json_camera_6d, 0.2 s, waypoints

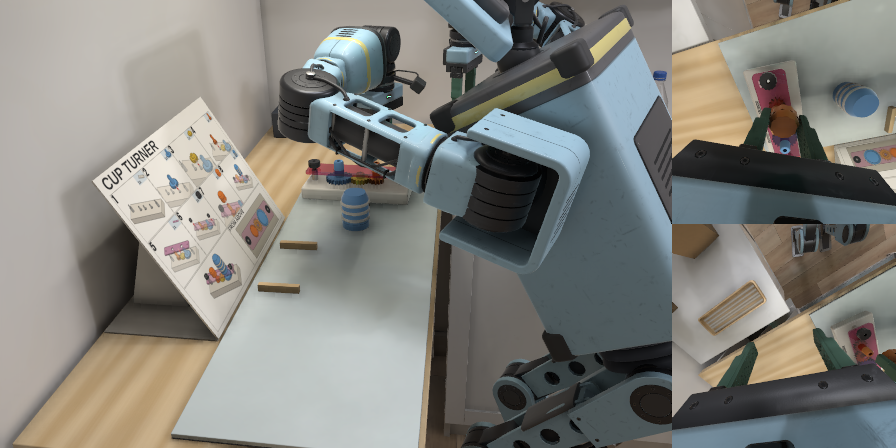R 284 -277 1431, 4 89 45, -47 41 -78, 78. L 92 -168 1352, 5 89 45, -61 38 -69, 37. Base. Camera 1452, -5 -89 -45
{"right": {"position": [0.284, -0.277, 1.431], "rotation": [0.879, 0.178, -0.441, -0.474, 0.414, -0.777], "gripper": 0.078}, "left": {"position": [0.092, -0.168, 1.352], "rotation": [0.791, 0.244, -0.561, -0.610, 0.383, -0.694], "gripper": 0.037}, "base": [0.000, 0.000, 0.000]}

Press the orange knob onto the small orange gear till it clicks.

{"right": {"position": [0.283, -0.277, 1.431], "rotation": [0.879, 0.178, -0.442, -0.474, 0.415, -0.777], "gripper": 0.078}, "left": {"position": [0.085, -0.165, 1.371], "rotation": [0.792, 0.252, -0.556, -0.610, 0.384, -0.693], "gripper": 0.026}, "base": [0.000, 0.000, 0.000]}
